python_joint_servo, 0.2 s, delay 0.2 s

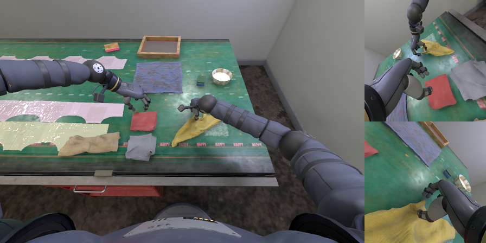R joints 49 23 -70 82 25 -61 52, 607 -67 874, 0 0 -100, 99 17 0, 42, tips 15 18 124, 24 75 125, 6 75 125, -10 41 66, -21 39 60. L joints 99 46 -124 87 -43 41 112, 549 192 993, 0 0 -100, -17 98 0, 32, tips 15 -23 124, 24 -70 125, 6 -70 125, -10 -40 66, -21 -39 60. Torso joints 799. Base. Head 0 55. Camera 122 0 1499, 57 0 -82, 0 -100 0
right.servo_j([0.860, 0.405, -1.227, 1.434, 0.428, -1.060, 0.912])
right.gripper.move(0.042)
right.move_thumb(0.015, 0.018, 0.124)
right.move_index(0.024, 0.075, 0.125)
right.move_middle(0.006, 0.075, 0.125)
right.move_ring(-0.010, 0.041, 0.066)
right.move_little(-0.021, 0.039, 0.060)
left.servo_j([1.730, 0.796, -2.168, 1.516, -0.748, 0.710, 1.962])
left.gripper.move(0.032)
left.move_thumb(0.015, -0.023, 0.124)
left.move_index(0.024, -0.070, 0.125)
left.move_middle(0.006, -0.070, 0.125)
left.move_ring(-0.010, -0.040, 0.066)
left.move_little(-0.021, -0.039, 0.060)
torso.move(0.799)
base.move(0.000, 0.000, 0.000)
head.move(0.001, 0.960)

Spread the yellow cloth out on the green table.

right.servo_j([0.852, 0.402, -1.229, 1.423, 0.419, -1.048, 0.914])
right.gripper.move(0.043)
right.move_index(0.024, 0.076, 0.126)
right.move_little(-0.021, 0.039, 0.059)
left.move_ring(-0.010, -0.040, 0.065)
